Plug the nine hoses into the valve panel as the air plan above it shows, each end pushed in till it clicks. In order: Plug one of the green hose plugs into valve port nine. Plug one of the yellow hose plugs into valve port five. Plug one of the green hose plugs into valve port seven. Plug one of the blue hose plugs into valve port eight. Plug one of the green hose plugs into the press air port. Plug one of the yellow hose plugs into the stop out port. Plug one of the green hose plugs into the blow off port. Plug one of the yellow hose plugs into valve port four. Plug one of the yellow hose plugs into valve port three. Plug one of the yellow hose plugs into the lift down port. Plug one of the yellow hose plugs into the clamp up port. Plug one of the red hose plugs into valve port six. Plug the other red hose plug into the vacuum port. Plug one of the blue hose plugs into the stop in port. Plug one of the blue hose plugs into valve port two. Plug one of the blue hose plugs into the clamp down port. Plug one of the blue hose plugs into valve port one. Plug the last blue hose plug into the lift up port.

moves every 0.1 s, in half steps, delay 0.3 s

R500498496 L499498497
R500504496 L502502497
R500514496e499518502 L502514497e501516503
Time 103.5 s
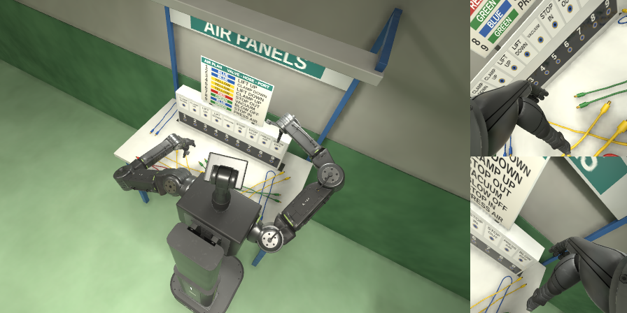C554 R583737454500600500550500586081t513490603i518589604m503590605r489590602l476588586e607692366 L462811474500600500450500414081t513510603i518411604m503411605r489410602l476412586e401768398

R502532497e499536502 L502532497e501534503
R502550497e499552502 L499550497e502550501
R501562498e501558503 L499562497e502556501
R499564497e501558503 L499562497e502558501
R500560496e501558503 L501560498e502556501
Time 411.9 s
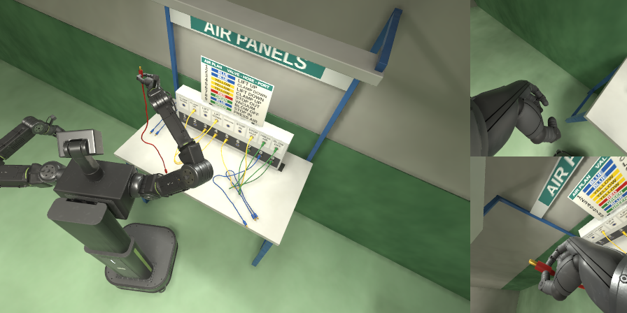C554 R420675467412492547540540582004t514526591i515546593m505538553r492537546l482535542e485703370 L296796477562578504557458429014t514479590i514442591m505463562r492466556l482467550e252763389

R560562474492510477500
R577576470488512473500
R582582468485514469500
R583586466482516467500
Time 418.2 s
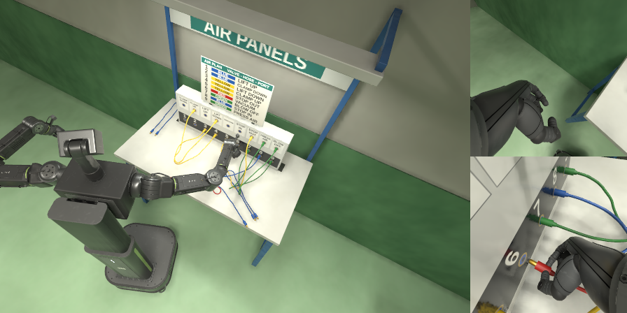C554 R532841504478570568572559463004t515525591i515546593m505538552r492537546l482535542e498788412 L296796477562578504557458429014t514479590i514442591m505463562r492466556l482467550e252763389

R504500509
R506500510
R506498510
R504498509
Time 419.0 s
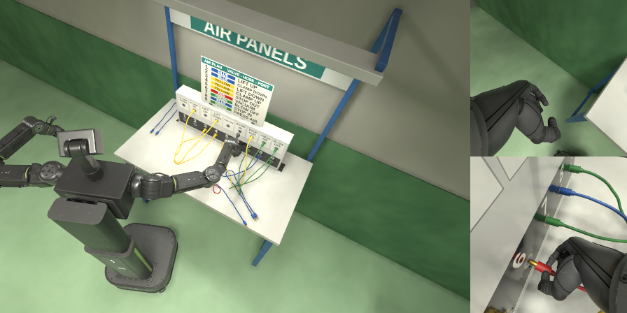C554 R533843507478570568572559463004t514525591i515546593m505538552r492537546l482535542e495788417 L296796477562578504557458429014t514479590i514442591m505463562r492466556l482467550e252763389

hold
hold
hold
Rt502512494i503486490
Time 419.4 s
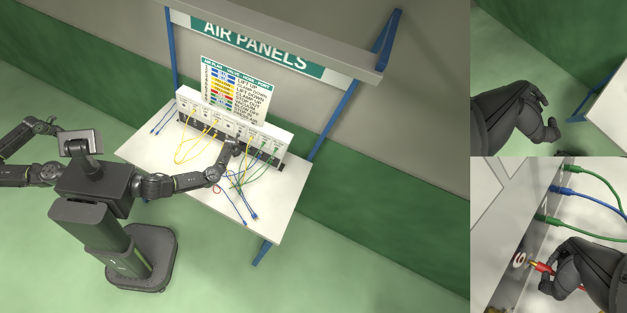C554 R533843507478570568572558463004t514525591i515546593m505538553r492537546l482535542e495788416 L296796477562578504557458429014t514479590i514442591m505463562r492466556l482467550e252763389

R498498495t502511495i503487491
R497498494
R498496492
R500494496
hold
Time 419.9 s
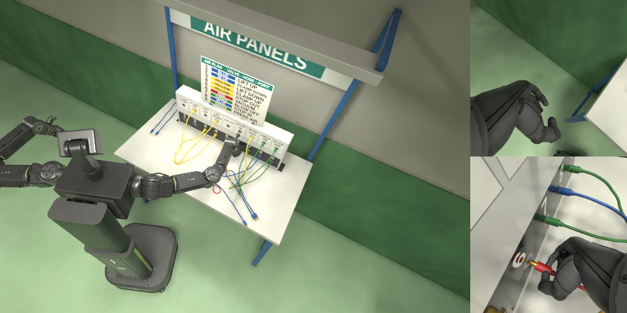C554 R533843507478570568572558463005t515525591i515546593m505538553r492537546l482535542e496788416 L296796477562578504557458429014t514479590i514442591m505463562r492466556l482467550e252763389

R503496502
R505498507
R504498509
R503498506
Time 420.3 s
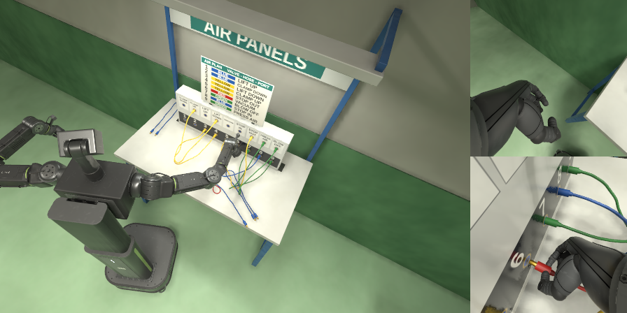C554 R533842506479570568572558463005t515525591i515546593m505538553r492537546l482535542e496788415 L296796477562578504557458429014t514479590i514442591m505463562r492466556l482467550e252763389

hold
Rt502514493i504485489
Rt502516491i504483487
Rt502518490i504481486
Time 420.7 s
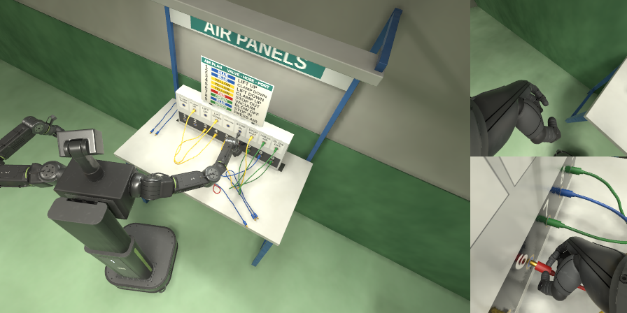C554 R534842507478570568572559463005t514525591i515546593m505538553r492537546l482535542e495788417 L296796477562578504557458429014t514479590i514442591m505463562r492466556l482467550e252763389

Rt503521488i505480483
R502498501t504523485i506477480
R506494501
R508490502
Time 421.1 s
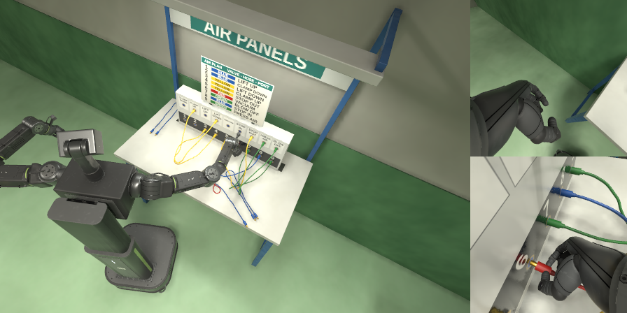C554 R534842507478570568572558463005t514525591i515546593m505538553r492537546l482535542e495788418 L296796477562578504557458429014t514479590i514442591m505463562r492466556l482467550e252763389

R510488503
R509490505
R508492507
hold
